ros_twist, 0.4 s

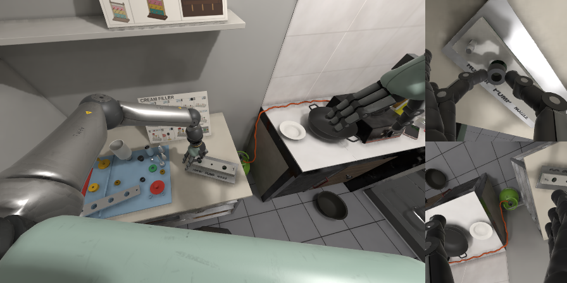R 409 -344 1360, 0 0 -100, 0 100 0, 126, tips 0 -75 145, 23 74 147, 0 74 147, -23 74 147. L 527 128 901, 0 0 -100, 57 -82 0, 20, tips 0 20 144, 23 -82 143, 0 -18 146, -23 -85 143. Base. Camera 129 6 1609, 60 6 -80, 10 -99 0

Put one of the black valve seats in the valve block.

right_twist: {linear: {x: 0.000, y: 0.000, z: 0.000}, angular: {x: 0.00, y: 0.00, z: 0.00}}
right_gripper: {position: 0.126}
right_thumb: {thumb_x: 0.000, thumb_y: 0.000, thumb_z: 0.000}
right_index: {index_x: 0.000, index_y: 0.000, index_z: 0.000}
right_middle: {middle_x: 0.000, middle_y: 0.000, middle_z: 0.000}
right_ring: {ring_x: 0.000, ring_y: 0.000, ring_z: 0.000}
left_twist: {linear: {x: 0.000, y: -0.001, z: -0.007}, angular: {x: 0.00, y: 0.00, z: 0.00}}
left_gripper: {position: 0.006}
left_thumb: {thumb_x: 0.000, thumb_y: 0.000, thumb_z: 0.000}
left_index: {index_x: 0.000, index_y: 0.000, index_z: 0.000}
left_middle: {middle_x: 0.000, middle_y: 0.000, middle_z: 0.000}
left_ring: {ring_x: 0.000, ring_y: 0.000, ring_z: 0.000}
cmd_vel: {linear: {x: 0.000, y: 0.000}, angular: {z: 0.000}}
